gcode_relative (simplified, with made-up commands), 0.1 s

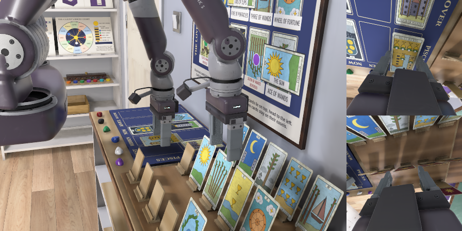R 459 -279 159, 6 0 -100, -1 -100 0, 73. L 419 36 58, -1 0 -100, -2 -100 0, 70. Base. Camera 109 -901 481, 33 88 -34, 94 -34 2

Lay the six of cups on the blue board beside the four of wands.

T1 G91 G1 X-0.1 Y0.2 Z-2.6
T2 G91 G1 X0.8 Y0.1 Z-6.1 A0.0 B0.0 C0.0 S67.8
